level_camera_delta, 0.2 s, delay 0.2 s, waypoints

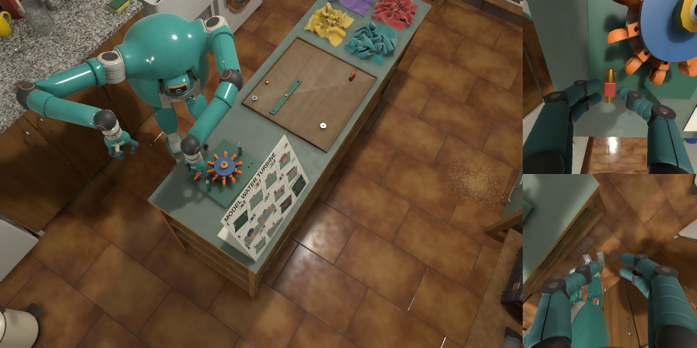R -506 1345 711, 1 100 -1, -96 0 -27, 28, tips 0 -23 145, 12 22 147, -12 22 147. L -232 1448 674, -1 100 1, 81 1 -59, 23, tips 0 21 146, 12 -20 147, -12 -20 147. Base. Camera 1520, 2 91 42, 100 -2 0

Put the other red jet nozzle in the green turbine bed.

R500500500500500500501t500500500i500500500m500500500 L502478503500500500501t500501500i500499500m500500500 B500501500
